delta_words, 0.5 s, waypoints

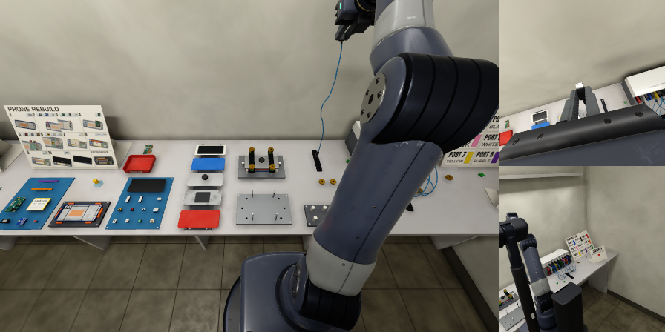R 274 208 648, 2 76 65, 100 0 -3, 15. Base. Head 0 52. Camera 1541, 0 79 61, 100 0 0

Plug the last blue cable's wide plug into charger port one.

R right 10 up 5 near 20 ccw 1 close 15 B500500500 E499499
